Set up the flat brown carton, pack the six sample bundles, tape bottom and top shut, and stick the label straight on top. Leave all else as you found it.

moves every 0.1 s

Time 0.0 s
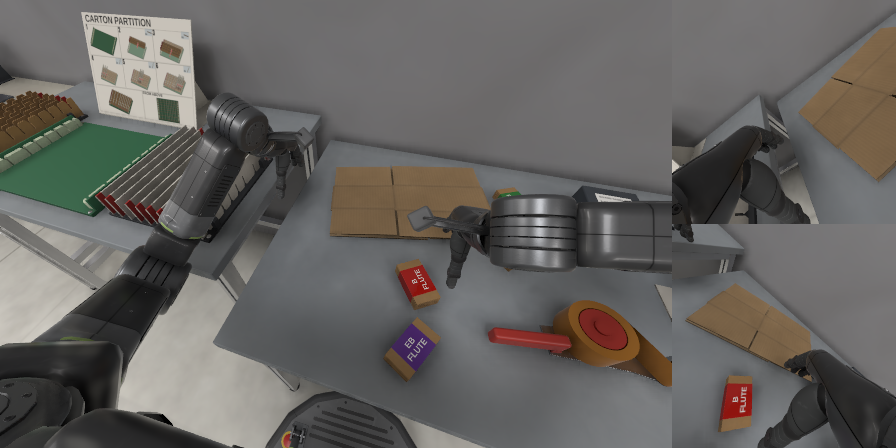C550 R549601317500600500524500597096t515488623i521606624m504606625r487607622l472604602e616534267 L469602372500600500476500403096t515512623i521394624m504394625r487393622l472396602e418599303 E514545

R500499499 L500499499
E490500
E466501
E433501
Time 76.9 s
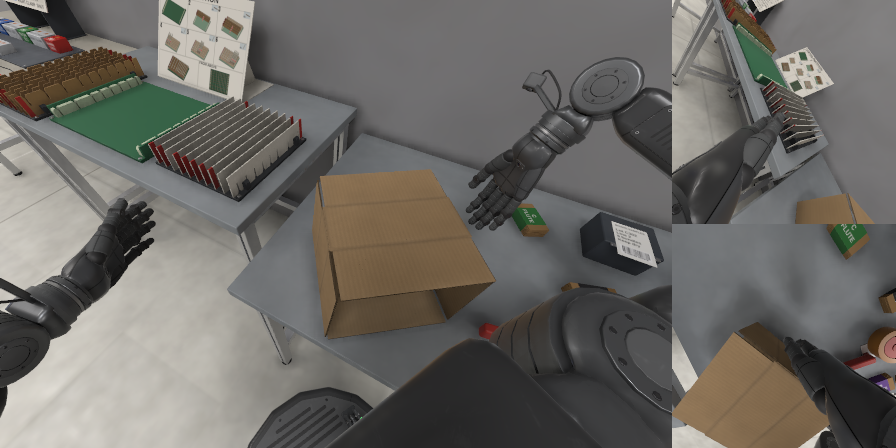C550 R560580341412544483543590508030t555604574i527643596m505653602r483644599l460623585e626551277 L431590320581512557559477422030t556396574i527357597m504346602r482355597l460377585e393608201 E468546

R500482500e502459494 L500482499e508490501
R499476500e501453496 L500476499e509486501
R499471499e501454497 L499472500501500500500e509482503
R499475499e500461497 L499476500e508482501
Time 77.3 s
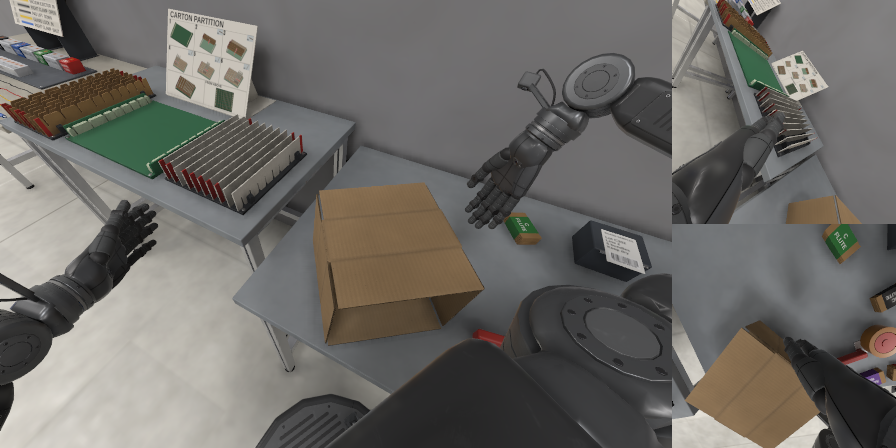C548 R558579344412544483544590508030t555604574i527643596m505653602r483644599l460623585e624542280 L429588323581512557559478422030t556396574i527357597m504346602r482355597l460377585e394611205 E468546

R499477500e500464498 L498478500500500500500e506481500
R498480501e500468499 L499482500e506482500
R499480501e500469499 L499481500e506482500
R498480501e500469499 L498481501e506482500
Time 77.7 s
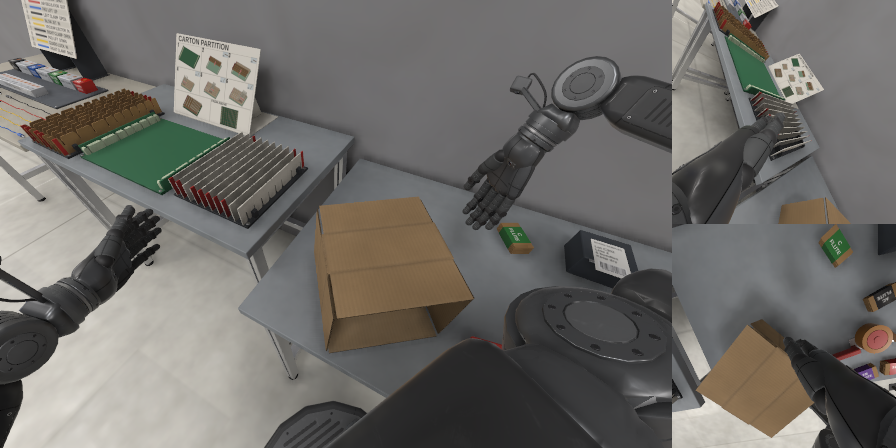C547 R556579347412544483543590508030t555604574i527643596m505653602r483644599l460623585e623537282 L427589325581512557558477422030t556396574i527357597m504346602r482355597l460377585e395613207 E468546

R498480500e499466499 L498481501e506482501
R499483500e498466500 L499484500e507484500
R499490500e498470500 L499491500e508488499
Re498483501 Le506496499
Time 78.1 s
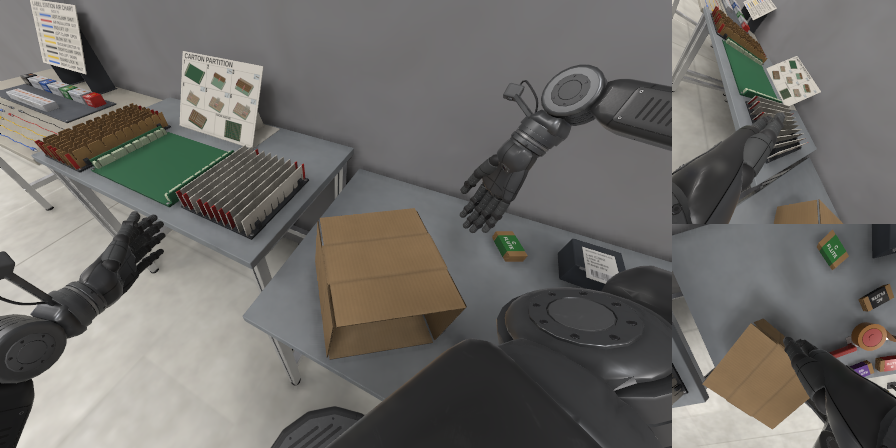C546 R555582349412544483543590508030t555604574i527643596m505653602r483644599l460623585e621532284 L426592327581512557559477422030t556396574i527357597m504346602r482355597l460377585e396614209 E468546

hold
hold
hold
hold
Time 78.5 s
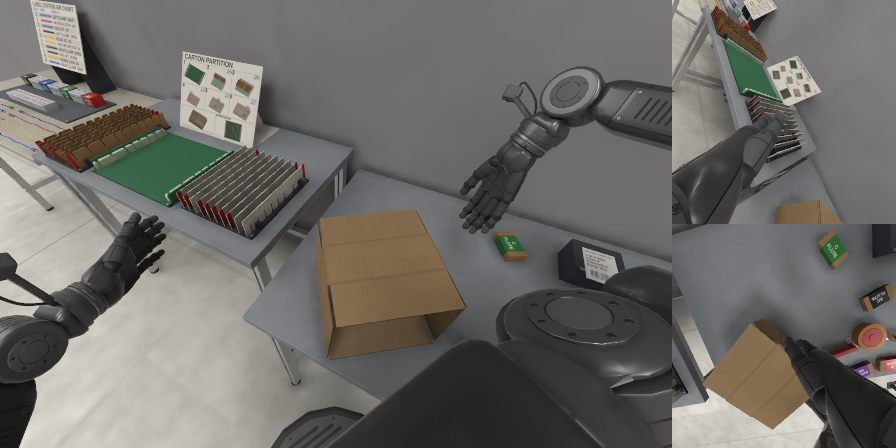C546 R555582349412544483543590508030t555604574i527643596m505653602r483644599l460623585e620530284 L426592327581512557559477422030t556396574i527357597m504346602r482355597l460377585e397614209 E468546

B498498500
B492494500
R500499500 B484488500
B476481500
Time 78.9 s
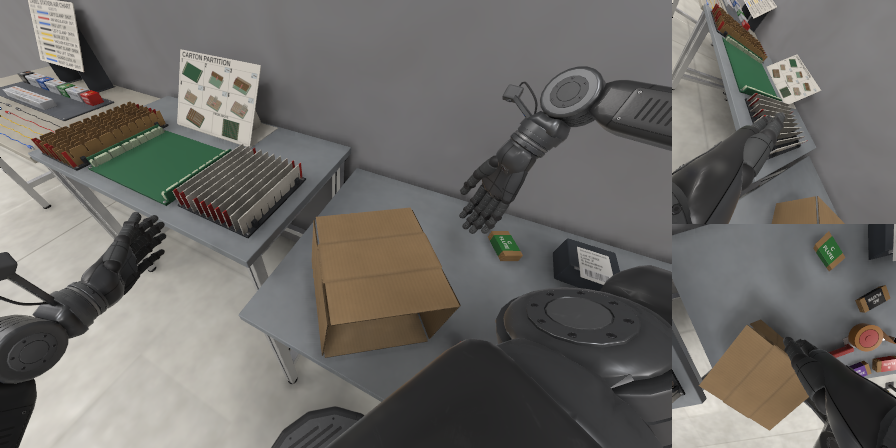C547 R555582348412545483544589508030t555604574i527643596m505653602r483644599l460623585e621530283 L427593327581512557558477422030t556396574i527357597m504346602r482355597l460377585e397614209 E468546

L504497498500500500500 B468475500
B461470501
B455465501
L500499499 B451462501
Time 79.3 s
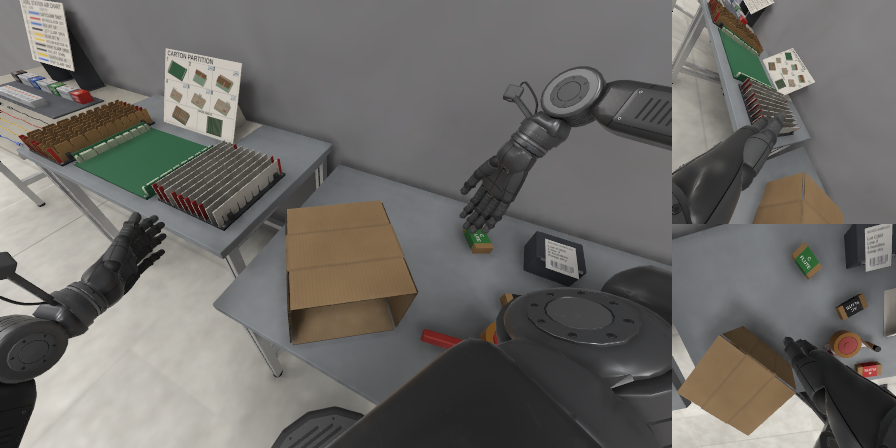C546 R555582349412544483544590508030t555604574i527643596m505653602r483644599l460623585e618530284 L426592327581512557558477422030t556396574i527357597m504346602r482355597l460377585e395614210 E468546

B449460501
B446458501
B446458501
B447459501
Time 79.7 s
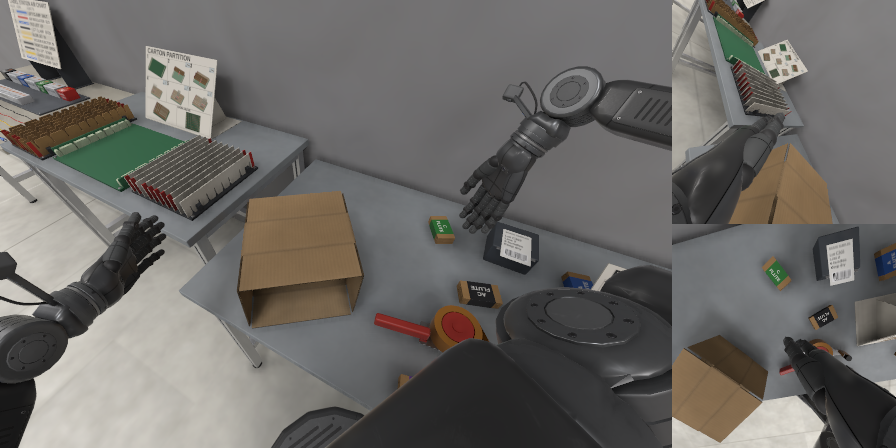C546 R555582349412544483543590508030t555604574i527643596m505653602r483644599l460623585e617530285 L426592327581512557558477422030t556396574i527357597m504346602r482355597l460377585e394614210 E468546

B450461500
B453464500
B458468501
R497499501 B466473501
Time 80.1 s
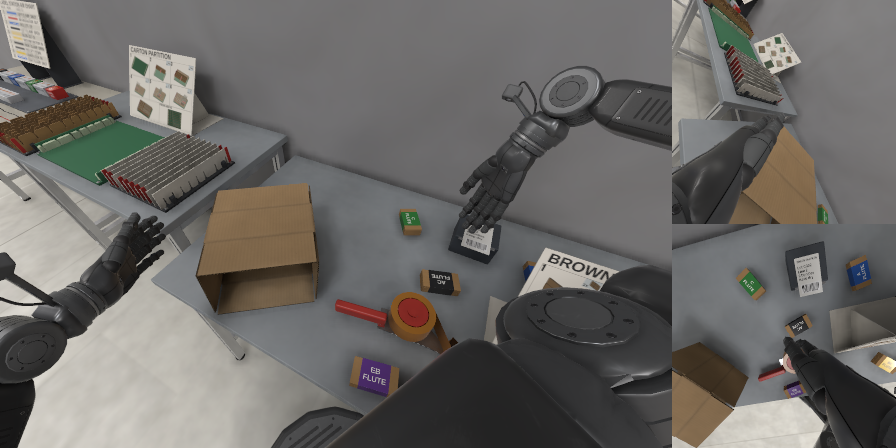C546 R554582349412544483543590509030t555604574i527643596m505653602r483644599l460623585e617530285 L425592327581512557559477422030t556396574i527357597m504346602r482355597l460377585e394614210 E468546

B473478500
B480485500
B488491501
hold
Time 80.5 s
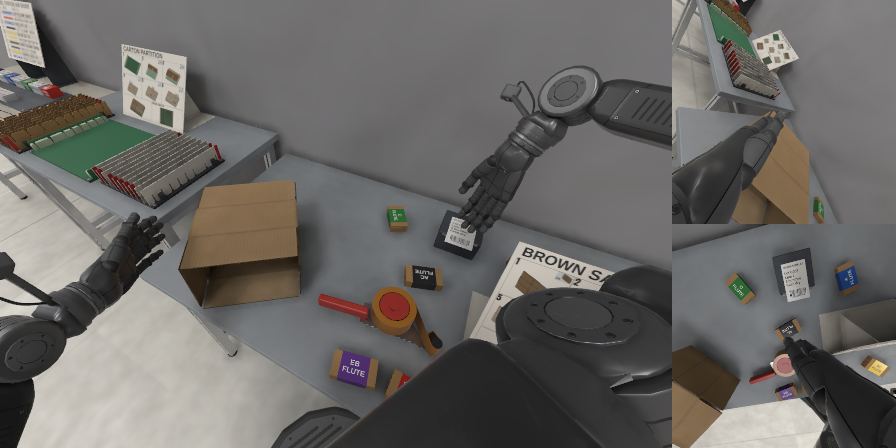C546 R554582349412544483543590508030t555604574i527643596m505653602r483644599l460623585e619530285 L425592328581512557559477422030t556396574i527357597m504346602r482355597l460377585e395614209 E468546

hold
hold
hold
hold
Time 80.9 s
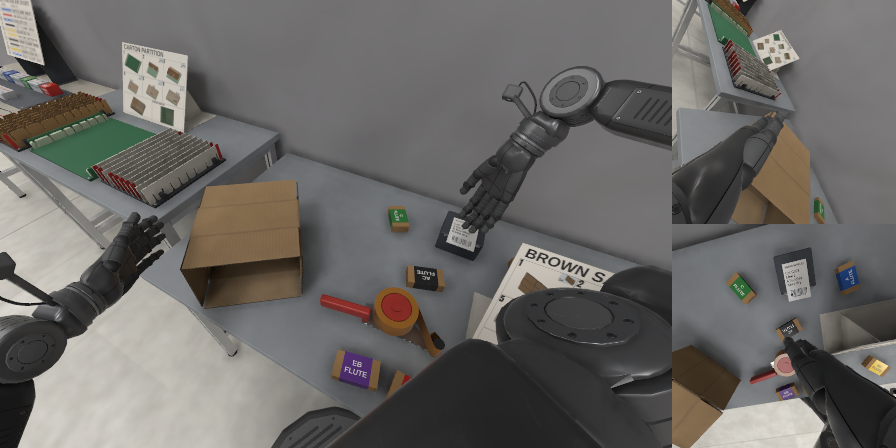C546 R555582349412544483544590508030t555604574i527643596m505653602r483644599l460623585e621530284 L426592327581512557558477422030t556396574i527357597m504346602r482355597l460377585e397614209 E468546

hold
hold
hold
hold
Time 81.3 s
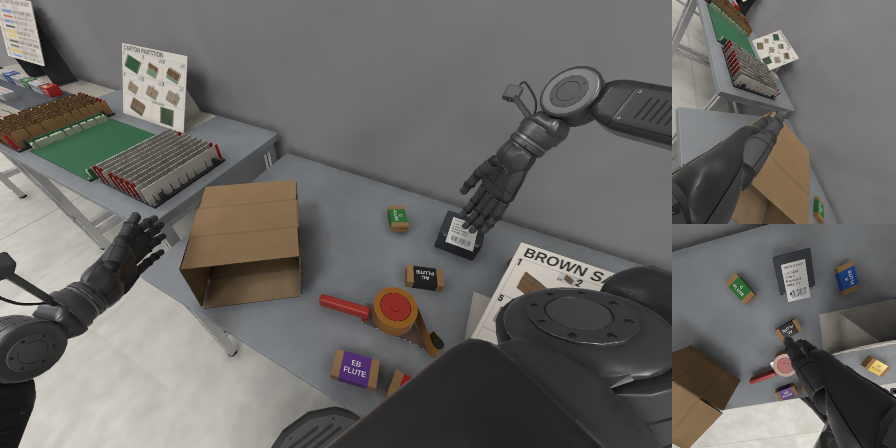C546 R554582349412544483543590508030t555604574i527643596m505653602r483644599l460623585e620530284 L426592327581512557558477422030t556396574i527357597m504346602r482355597l460377585e397614209 E468546

hold
Li499503503r501503503l501502502
Li498508508m500501501r502509509l503505506
hold
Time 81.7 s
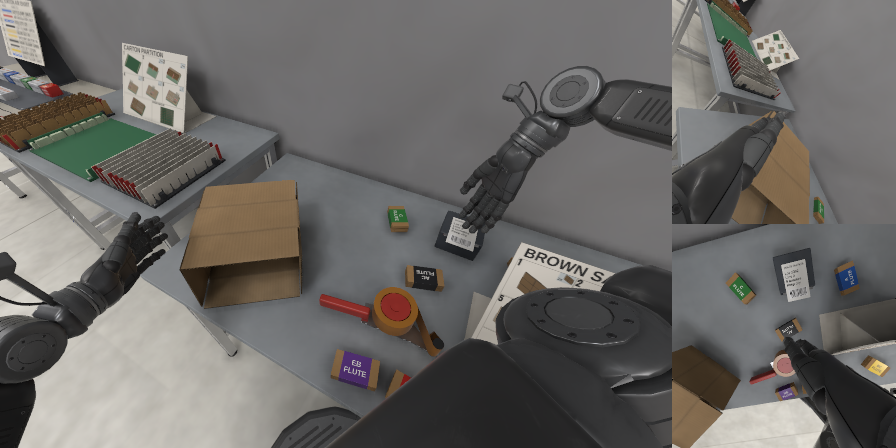C546 R555582349412544483543590508030t555604574i527643596m505653602r483644599l460623585e620530284 L426592327581512557558477422027t556396574i526362602m504347603r484360603l462380589e397614209 E468546

Li499505506m500501501l503504505
Lm500502502l502504505
Lm500503503
hold
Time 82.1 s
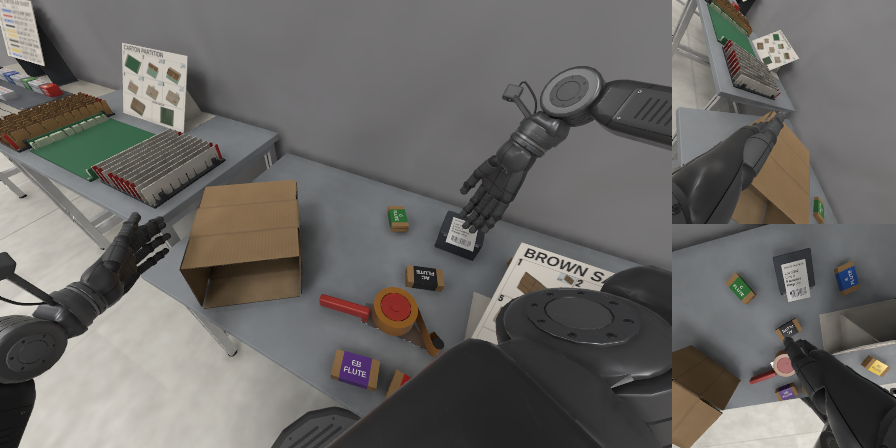C546 R555582349412544483543590508030t555604574i527643596m505653602r483644599l460623585e620530284 L426592327581512557558477422024t556396574i525365606m504350605r484364606l464386595e397614209 E468546

Lm500503502
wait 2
Ri499495506m500495505r501494506l503495507
hold
Ri499495507r501494506l503495506
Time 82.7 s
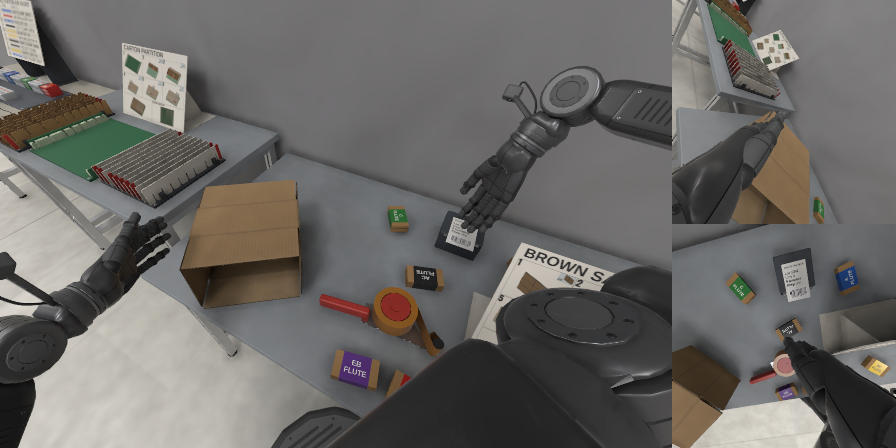C546 R555582349412544483543590508026t555604574i526640601m505650606r483640603l462619590e620530284 L426592327581512557558477422023t556396574i525365606m504352607r484364606l464387596e397614209 E468546

Ri499495505r501496503l502496504
Rl501497503
hold
hold
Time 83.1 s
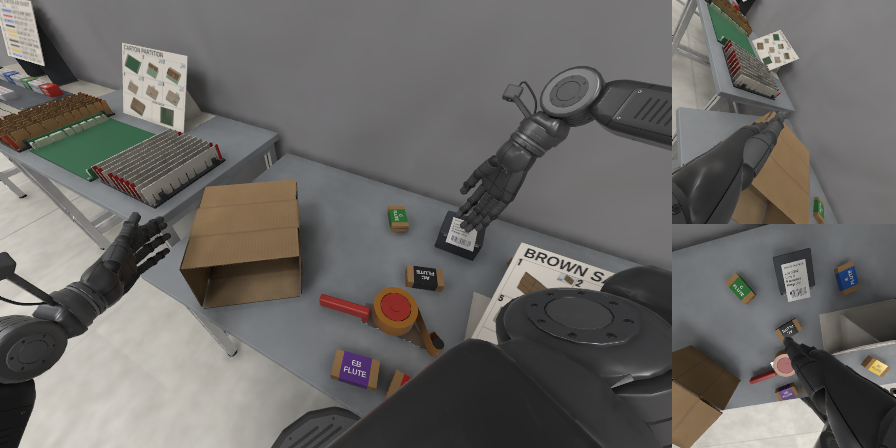C546 R555582349412544483543590508023t555604574i525635606m505649607r484636606l464615594e620530284 L426592327581512557558477422023t556396574i525365606m504352607r484364606l464386595e397614209 E468546

hold
hold
Re499496500
Re497489500
Re495483499
